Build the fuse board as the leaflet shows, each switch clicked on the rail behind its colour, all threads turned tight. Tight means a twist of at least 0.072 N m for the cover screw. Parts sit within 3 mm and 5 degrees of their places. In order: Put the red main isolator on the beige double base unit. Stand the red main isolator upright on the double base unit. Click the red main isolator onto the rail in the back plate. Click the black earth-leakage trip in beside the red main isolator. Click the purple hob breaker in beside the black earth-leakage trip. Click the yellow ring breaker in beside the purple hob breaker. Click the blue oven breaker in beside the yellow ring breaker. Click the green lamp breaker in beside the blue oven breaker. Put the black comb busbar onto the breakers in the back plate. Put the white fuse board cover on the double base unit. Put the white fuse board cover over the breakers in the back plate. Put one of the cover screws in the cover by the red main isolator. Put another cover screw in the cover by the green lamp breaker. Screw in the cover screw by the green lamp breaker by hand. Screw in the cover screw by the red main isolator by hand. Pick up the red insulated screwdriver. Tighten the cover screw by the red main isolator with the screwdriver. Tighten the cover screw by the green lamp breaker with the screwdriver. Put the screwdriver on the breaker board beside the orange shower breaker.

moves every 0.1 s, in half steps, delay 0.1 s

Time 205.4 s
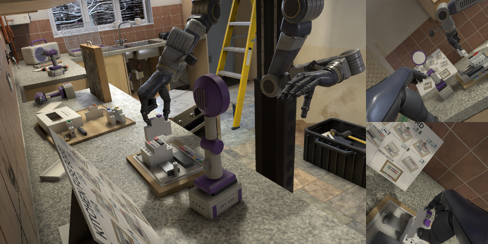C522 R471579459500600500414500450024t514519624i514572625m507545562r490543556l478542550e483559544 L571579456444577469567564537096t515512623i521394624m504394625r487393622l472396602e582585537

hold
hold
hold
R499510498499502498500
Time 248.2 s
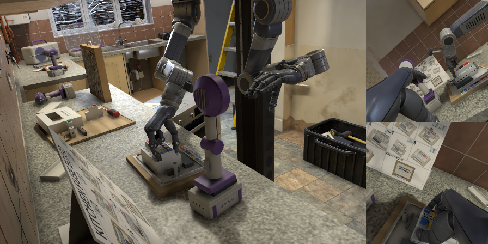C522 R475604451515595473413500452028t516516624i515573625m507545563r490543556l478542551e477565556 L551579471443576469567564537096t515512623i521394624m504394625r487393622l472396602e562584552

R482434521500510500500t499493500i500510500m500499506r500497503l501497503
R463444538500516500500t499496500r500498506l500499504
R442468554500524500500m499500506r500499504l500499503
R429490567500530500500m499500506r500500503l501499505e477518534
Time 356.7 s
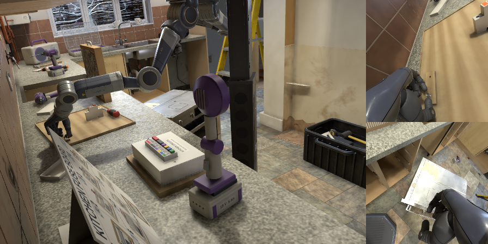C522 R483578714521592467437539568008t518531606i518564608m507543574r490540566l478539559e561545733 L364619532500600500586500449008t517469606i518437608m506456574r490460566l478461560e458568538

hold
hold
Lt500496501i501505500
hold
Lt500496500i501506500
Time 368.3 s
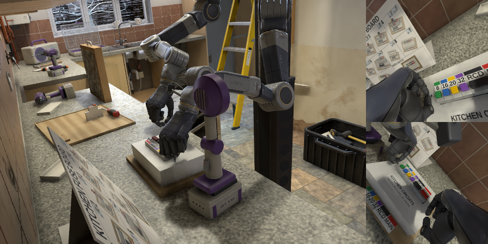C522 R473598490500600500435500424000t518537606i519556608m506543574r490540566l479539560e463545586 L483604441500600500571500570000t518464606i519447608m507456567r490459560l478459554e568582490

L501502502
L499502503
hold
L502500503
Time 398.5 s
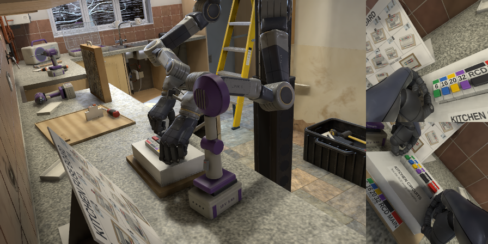C522 R473609491500600499435499424000t518541604i519553604m507543570r490541562l478540556e466550587 L483607440500600500571500570000t518461605i518442608m506456574r490458566l478460559e568582490

Lt498494497
Lt498493497i503507497
Lt498493497
Lt498492497i502508497
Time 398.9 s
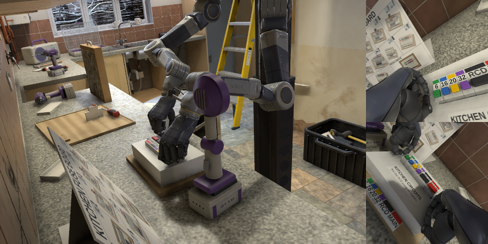C522 R473609491500600499436499424000t518541604i519553604m507543570r490541562l478540556e466550587 L483607440500600500571500570000t515461606i522443608m506456574r490458566l478460559e568582490

hold
Lt500492497
Lt497498500i501502500
Lt495501500i503499500
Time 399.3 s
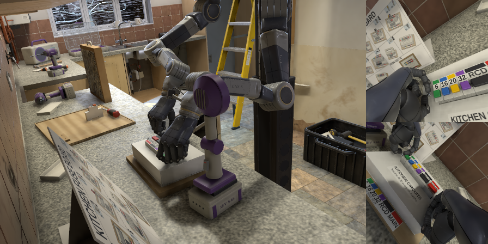C522 R473609491500600499436499424000t518541604i519553604m507543570r490541562l478540556e466550587 L483607440500600500571500570000t511459606i525444608m506456574r490458566l478460559e568582490

Li503498500
L501502502t499505500i501496500
Lt505505500i496495500
Lt510505499i492495499
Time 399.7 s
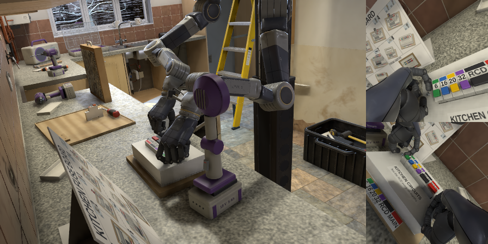C522 R473609491500600499435499424000t518541604i519553604m507543570r490541562l478540556e465550587 L483608440500600500571500570000t508462606i527442608m506456574r490458566l478460559e568582490

Lt510503499i491497500
Lt506500499i495501499
Lt503495499i499505499
Lt501492498i501509498
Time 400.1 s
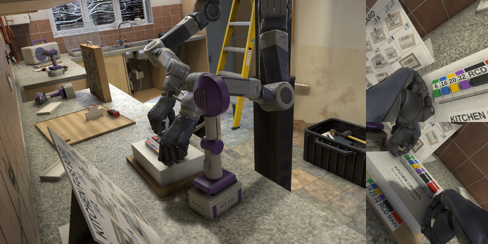C522 R473609491500600499436499424000t518541604i519553604m507543570r490541562l478540556e466550587 L483608440500600500571500570003t518465605i518439607m506456574r490458566l478460559e568582490

Lt499492498i501508498
hold
Lt498494498
Li502506497
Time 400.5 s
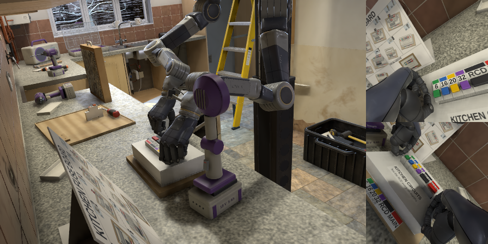C522 R473609491500600499436499424000t518541604i519553604m507543570r490541562l478540556e466550587 L483607440500600500571500570000t518462605i518442607m506456574r490458566l478460559e568582490

Lt498494497i503507497
Lt498493497
Lt498492497i502508497
Lt498492497
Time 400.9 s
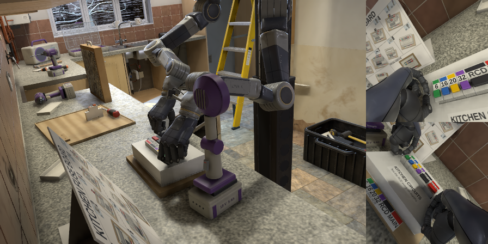C522 R473609491500600499436499424000t518541604i519553604m507543570r490541562l478540556e466550587 L483607440500600500571500570000t515461606i522443608m506456574r490458566l478460559e568582490

Li500508497
Lt497498499i502503500
Lt496500499i503500500
Lt495502499i503498500
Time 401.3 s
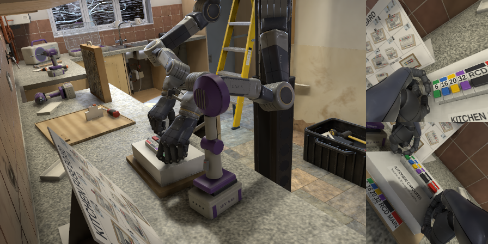C522 R473609491500600499436499424000t518541604i519553604m507543570r490541562l478540556e466550587 L483607440500600500571500570000t510459606i525445608m506456574r490458566l478460559e568582490

Lt497504500i502497500
Lt503504500i498495500
Lt508504500i493495500
Lt511503500i491496500
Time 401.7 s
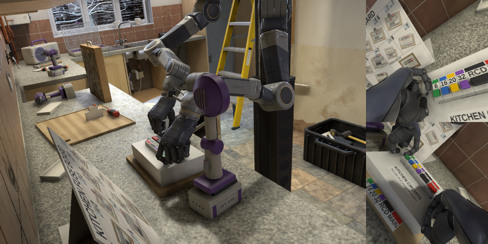C522 R473609491500600499436499424000t518541604i519553604m507543570r490541562l478540556e465550587 L483608440500600500571500570000t509463605i526441608m506456574r490458566l478460559e568582490

Li494499500
Lt504498499i497504499
Lt501493498i500508498
Lt500491498i501509498
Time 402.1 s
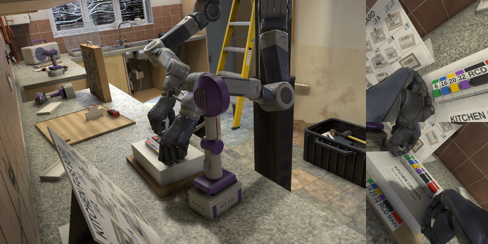C522 R473609491500600499436499424000t518541604i519553604m507543570r490541562l478540556e466550587 L483608440500600500571500570002t518465605i518439608m506456574r490458566l478460559e568582490

Lt499494498i501507498
hold
Lt498494497i502506497
Lt498494497
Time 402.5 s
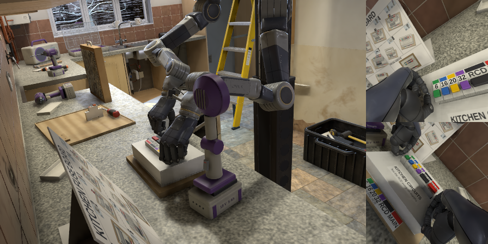C522 R473609491500600499436499424000t518541604i519553604m507543570r490541562l478540556e466550587 L483607440500600500571500570000t518462605i518443608m506456574r490458566l478460559e568582490

Lt498493497i503507497
Lt498493497
Lt498492497i502508497
hold
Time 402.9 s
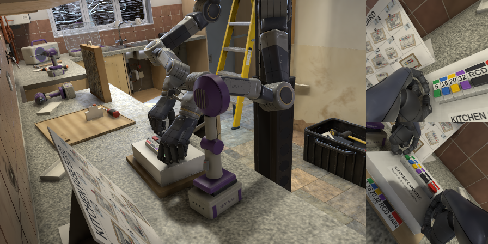C522 R473609491500600499436499424000t518541604i519553604m507543570r490541562l478540556e466550587 L483607440500600500571500570000t515461606i522443608m506456574r490458566l478460559e568582490

Lt500492497
Lt497499499i502501499
Lt495501500i503499500
Lt495502500i503498500
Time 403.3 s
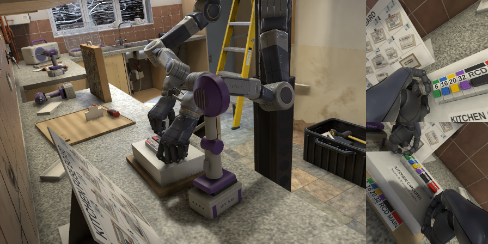C522 R473609491500600499436499424000t518541604i519553604m507543570r490541562l478540556e466550587 L483607440500600500571500570000t510459605i526445608m506456574r490458566l478460559e568582490

Lt499505500i500496500
Lt506505500i495494500
Lt510504500i491495500
Lt510502500i492498500
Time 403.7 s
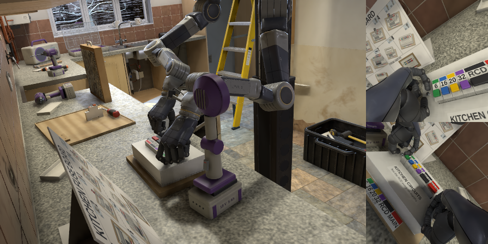C522 R473609491500600499436499424000t518541604i519553604m507543570r490541562l478540556e466550587 L483608440500600500571500570001t511464605i524439608m506456574r490458566l478460559e568582490

Lt506499499i496502499
Lt502495498i499506498
Lt501492498i501509498
Lt499493498i501508498
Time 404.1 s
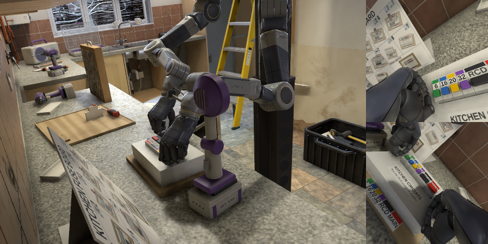C522 R473609491500600499436499424000t518541604i519553604m507543570r490541562l478540556e466550587 L483608440500600500571500570000t519462604i518442606m506456574r490458566l478460559e568582490

hold
Lt498494498
Li502506497
Lt498493497i503507497
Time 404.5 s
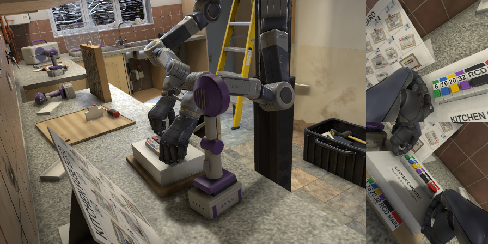C522 R473609491500600499436499424000t518541604i519553604m507543570r490541562l478540556e466550587 L483607440500600500571500570000t517461606i518443608m506456574r490458566l478460559e568582490

Lt497493497
Lt497492497i502507498
Li501508497
Lt500492497
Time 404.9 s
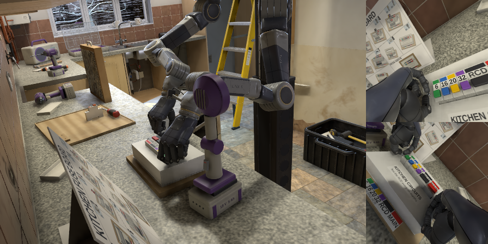C522 R473609491500600499436499424000t518541604i519553604m507543570r490541562l478540556e466550587 L483607440500600500571500570000t514461606i522443608m506456574r490458566l478460559e568582490

Lt497498499i502502499
Lt496500499i503500500
Lt495502500i503498500
Lt498505500i501497500
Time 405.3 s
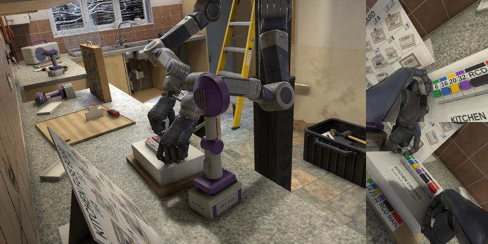C522 R473609491500600499436499424000t518541604i519553604m507543570r490541562l478540556e465550587 L483608440500600500571500570000t510458605i526445608m506456574r490458566l478460559e568582490

Lt504505500i497495500
Lt509505500i492495500
Lt510503500i491496500
Lt507501499i494500499
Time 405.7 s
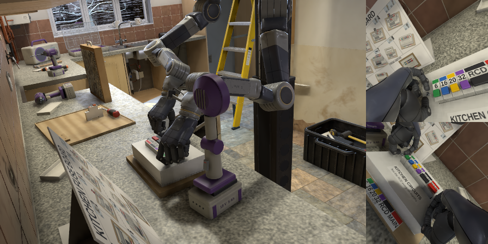C522 R473609491500600499436499424000t518541604i519553604m507543570r490541562l478540556e466550587 L483608440500600500571500570002t514465605i522439608m506456574r490458566l478460559e568582490

Lt503497499i498505499
Lt501493498i501508498
Lt501492498i502509498
Lt499494499i501506498
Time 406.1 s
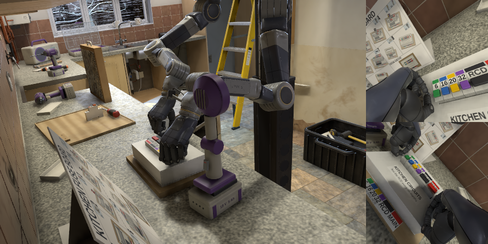C522 R473609491500600499436499424000t518541604i519553604m507543570r490541562l478540556e466550587 L483608440500600500571500570000t518462604i519442607m506456574r490458566l478460559e568582490

hold
Lt498494497i501506497
Lt498494497i502506497
Lt498493497i503507498
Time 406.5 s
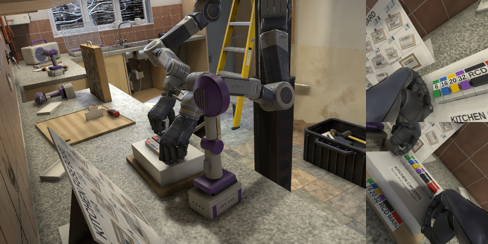C522 R473609491500600499436499424000t518541604i519553604m507543570r490541562l478540556e466550587 L483607440500600500571500570000t517461606i519443608m506456574r490458566l478460559e568582490

Lt498493497
Lt498492497i502508498
Lt499492497
Li499507497
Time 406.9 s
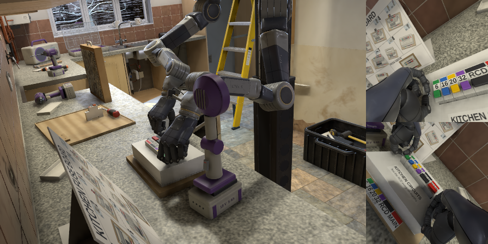C522 R473609491500600499436499424000t518541604i519553604m507543570r490541562l478540556e466550587 L483607440500600500571500570000t512460606i524444608m506456574r490458566l478460559e568582490

Lt497500499i503500499
Lt495502499i503498499
Lt496503499i503497499
Lt501505500i499495500
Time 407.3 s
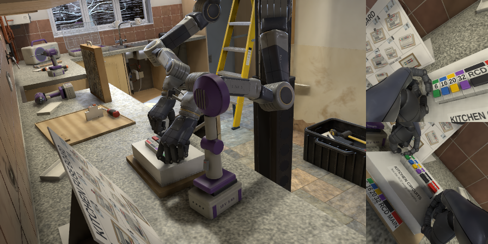C522 R473609491500600499436499424000t518541604i519553604m507543570r490541562l478540556e466550587 L483608440500600500571500570000t508460605i527444607m506456574r490458566l478460559e568582490

Lt507505500i494495500
Lt511504500i491496500
Lt509502500i493499500
Lt505498500i497503500
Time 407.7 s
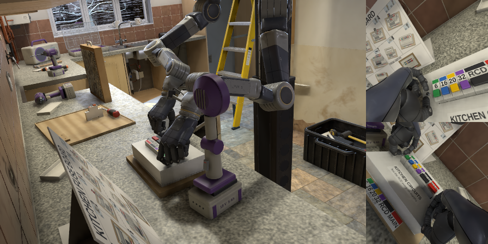C522 R473609491500600499436499424000t518541604i519553604m507543570r490541562l478540556e466550587 L483608440500600500571500570003t516465605i520438607m506456574r490458566l478460559e568582490

Lt502494499i500507499
Lt500492498i501509498
Lt499494498
Lt498494498
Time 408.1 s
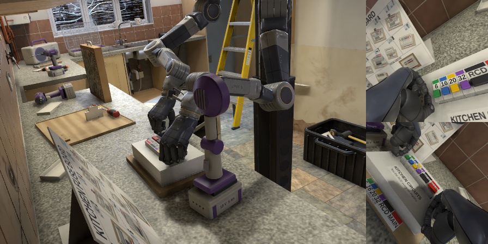C522 R473609491500600499436499424000t518541604i519553604m507543570r490541562l478540556e466550587 L483607440500600500571500570000t519462605i519443608m506456574r490458566l478460559e568582490

Lt498494497
Lt498494497i502506497
Lt498493497i503507497
Lt497493497
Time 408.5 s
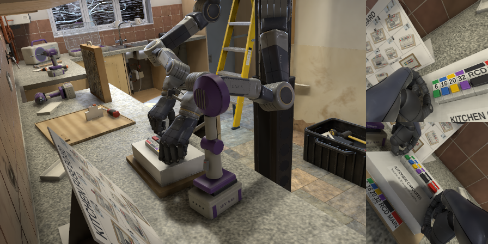C522 R473609491500600499436499424000t518541604i519553604m507543570r490541562l478540556e466550587 L483607440500600500571500570000t517461606i520443608m506456574r490458566l478460559e568582490

Lt498492497i502507497
Lt499492497i501508497
Lt500492497
Lt497499499i502502499
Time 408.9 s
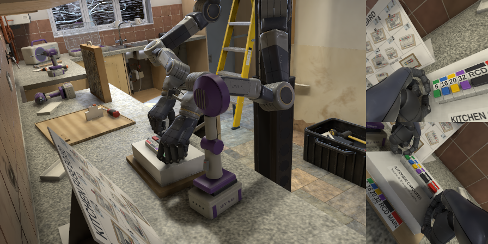C522 R473609491500600499436499424000t518541604i519553604m507543570r490541562l478540556e466550587 L483607440500600500571500570000t512460606i525444608m506456574r490458566l478460559e568582490

Lt495501499i502499499
L501502502t495503500i502497500
Lt499505500i501496500
Lt505505500i496495500
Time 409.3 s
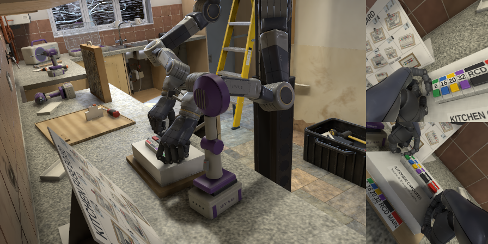C522 R473609491500600499436499424000t518541604i519553604m507543570r490541562l478540556e466550587 L483608440500600500571500570000t507460605i528443607m506456574r490458566l478460559e568582490

Lt510504500i492495500
Lt510503499i491497500
Lt506500500i495501500
Lt503496499i499506499
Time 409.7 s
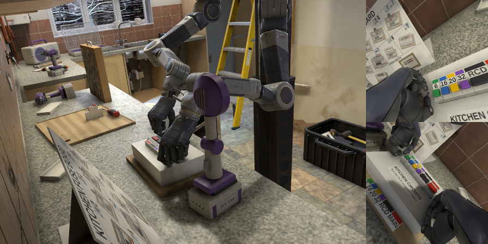C522 R473609491500600499436499424000t518541604i519553604m507543570r490541562l478540556e466550587 L483608440500600500571500570003t516465605i520438607m506456574r490458566l478460559e568582490

Lt501492498i501509498
Lt499492498i501508498
hold
Lt498494498
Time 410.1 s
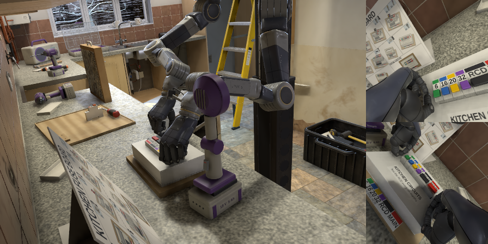C522 R473609491500600499436499424000t518541604i519553604m507543570r490541562l478540556e466550587 L483607440500600500571500570000t518462605i519443608m506456574r490458566l478460559e568582490

Lt498494497i502506497
Lt498494497
Lt498493497i503507497
Lt498493497
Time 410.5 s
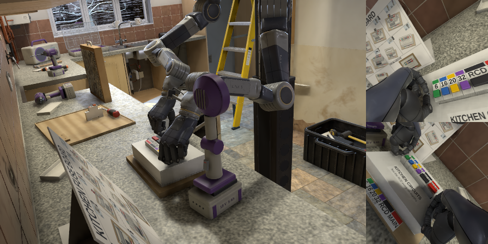C522 R473609491500600499436499424000t518541604i519553604m507543570r490541562l478540556e466550587 L483607440500600500571500570000t516461606i520443608m506456574r490458566l478460559e568582490

Lt498492497i501508497
Li500508497
Lt497498499i502503499
Lt496500499i503500499
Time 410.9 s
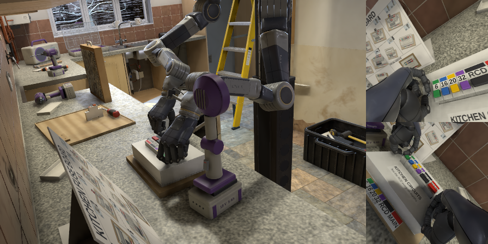C522 R473609491500600499436499424000t518541604i519553604m507543570r490541562l478540556e466550587 L483607440500600500571500570000t511460606i525444608m506456574r490458566l478460559e568582490

Lt495502500i503498500
Lt497504500i502497500
Lt503505500i498495500
Lt508504500i493495500
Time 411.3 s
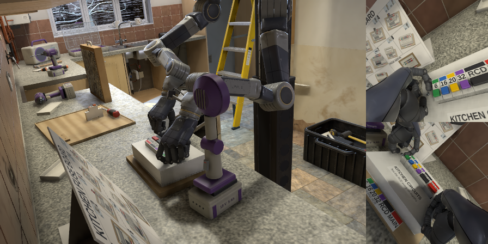C522 R473609491500600499436499424000t518541604i519553604m507543570r490541562l478540556e465550587 L483608440500600500571499570000t507461606i528443608m506456574r490458566l478460559e568582490

Lt511503500i491496500
Li493499500
Lt504498499i497504499
Lt501493498i500508498
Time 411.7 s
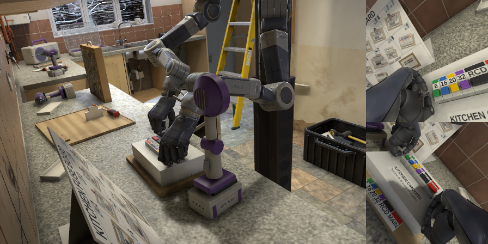C522 R473609491500600499436499424000t518541604i519553604m507543570r490541562l478540556e466550587 L483608440500600500571500570003t518465605i518438607m506456574r490458566l478460559e568582490

Lt500491498i501509498
Lt499494498
Li501506498
Lt498494497i502506497
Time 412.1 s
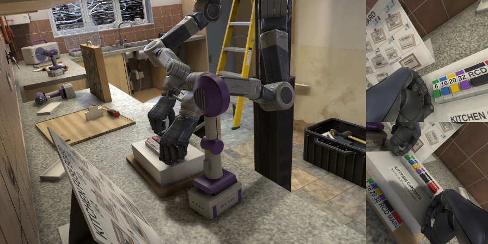C522 R473609491500600499436499424000t518541604i519553604m507543570r490541562l478540556e466550587 L483607440500600500571500570000t518462605i518442608m506456574r490458566l478460559e568582490

Lt498494497
Lt498493497i503507497
Lt498493497
Lt498492497i502508497
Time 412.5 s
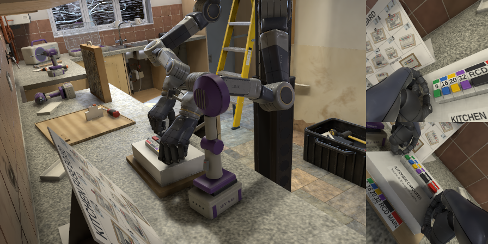C522 R473609491500600499435499424000t518541604i519553604m507543570r490541562l478540556e466550587 L483607440500600500571500570000t516461606i521443608m506456574r490458566l478460559e568582490

Lt499492497
hold
Lt497499500i502501500
Lt495502500i503499500
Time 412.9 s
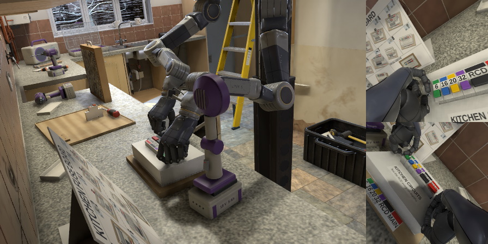C522 R473609491500600499436499424000t518541604i519553604m507543570r490541562l478540556e466550587 L483607440500600500571500570000t511459606i525444608m506456574r490458566l478460559e568582490

Lt496503500i503498500
Lt500505500i500496500
Lt506505500i495495500
Lt510504500i491495500
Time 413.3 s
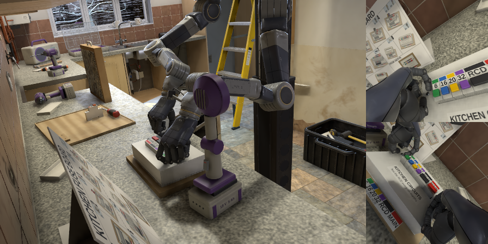C522 R473609491500600499436499424000t518541604i519553604m507543570r490541562l478540556e465550587 L483608440500600500571500570000t508462606i527442608m506456574r490458566l478460559e568582490

Lt509502500i492498500
Lt506499499i496502499
Lt503495498i500506498
Lt501492498i501509498
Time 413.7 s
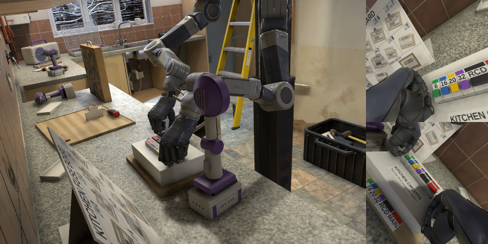C522 R473609491500600499436499424000t518541604i519553604m507543570r490541562l478540556e466550587 L483608440500600500571500570002t518464605i518440607m506456574r490458566l478460559e568582490

Lt499493498
Li501506498
Lt498494497
Lt498494497i502506497
